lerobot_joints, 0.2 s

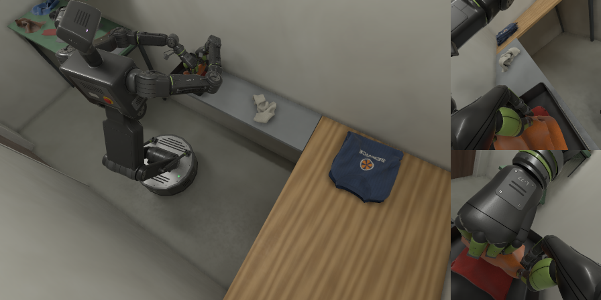R joints 57 43 -58 75 95 -69 -55, 538 -208 105, 0 0 -100, 24 97 0, 0, tips 19 36 124, 21 51 126, 8 49 126, -13 47 122, -27 49 110. L joints 73 -2 -90 68 94 -53 -35, 431 -182 102, 0 1 -100, 14 99 1, 0, tips 15 -41 124, 22 -52 126, 4 -51 126, -13 -47 122, -28 -49 109. Torso joints 445. Base. Camera -444 -830 1170, 38 20 -90, 38 -92 -4
{"right_j1.pos": 57.3, "right_j2.pos": 42.7, "right_j3.pos": -57.7, "right_j4.pos": 75.5, "right_j5.pos": 94.9, "right_j6.pos": -69.1, "right_j7.pos": -55.4, "right_grip.pos": 0, "right_thumb_x.pos": 18.7, "right_thumb_y.pos": 36.5, "right_thumb_z.pos": 123.8, "right_index_x.pos": 20.9, "right_index_y.pos": 51.1, "right_index_z.pos": 125.6, "right_middle_x.pos": 8.0, "right_middle_y.pos": 49.0, "right_middle_z.pos": 125.6, "right_ring_x.pos": -12.8, "right_ring_y.pos": 46.8, "right_ring_z.pos": 121.9, "right_little_x.pos": -27.3, "right_little_y.pos": 48.6, "right_little_z.pos": 109.6, "left_j1.pos": 73.4, "left_j2.pos": -2.0, "left_j3.pos": -89.8, "left_j4.pos": 68.1, "left_j5.pos": 94.0, "left_j6.pos": -52.8, "left_j7.pos": -34.7, "left_grip.pos": 0, "left_thumb_x.pos": 15.0, "left_thumb_y.pos": -41.1, "left_thumb_z.pos": 124.5, "left_index_x.pos": 22.0, "left_index_y.pos": -52.4, "left_index_z.pos": 126.3, "left_middle_x.pos": 3.8, "left_middle_y.pos": -50.8, "left_middle_z.pos": 125.7, "left_ring_x.pos": -12.7, "left_ring_y.pos": -47.3, "left_ring_z.pos": 122.1, "left_little_x.pos": -27.8, "left_little_y.pos": -49.1, "left_little_z.pos": 109.4, "t1.pos": 444.7, "forward.pos": 0.0, "left.pos": 0.0, "turn_left.pos": 0.0}

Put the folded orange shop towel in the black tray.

{"right_j1.pos": 57.1, "right_j2.pos": 43.7, "right_j3.pos": -59.2, "right_j4.pos": 74.4, "right_j5.pos": 96.5, "right_j6.pos": -67.9, "right_j7.pos": -57.7, "right_grip.pos": 0, "right_thumb_x.pos": 19.2, "right_thumb_y.pos": 69.6, "right_thumb_z.pos": 107.5, "right_index_x.pos": 18.9, "right_index_y.pos": 31.1, "right_index_z.pos": 115.9, "right_middle_x.pos": 4.8, "right_middle_y.pos": 37.9, "right_middle_z.pos": 119.9, "right_ring_x.pos": -12.8, "right_ring_y.pos": 46.7, "right_ring_z.pos": 121.9, "right_little_x.pos": -27.2, "right_little_y.pos": 48.6, "right_little_z.pos": 109.6, "left_j1.pos": 72.2, "left_j2.pos": -3.7, "left_j3.pos": -90.2, "left_j4.pos": 65.9, "left_j5.pos": 93.4, "left_j6.pos": -51.9, "left_j7.pos": -35.3, "left_grip.pos": 0, "left_thumb_x.pos": 20.1, "left_thumb_y.pos": -76.5, "left_thumb_z.pos": 105.6, "left_index_x.pos": 18.4, "left_index_y.pos": -30.1, "left_index_z.pos": 115.9, "left_middle_x.pos": 4.9, "left_middle_y.pos": -41.0, "left_middle_z.pos": 120.4, "left_ring_x.pos": -12.5, "left_ring_y.pos": -47.2, "left_ring_z.pos": 121.7, "left_little_x.pos": -27.8, "left_little_y.pos": -49.3, "left_little_z.pos": 109.4, "t1.pos": 444.5, "forward.pos": 0.0, "left.pos": 0.1, "turn_left.pos": 0.0}
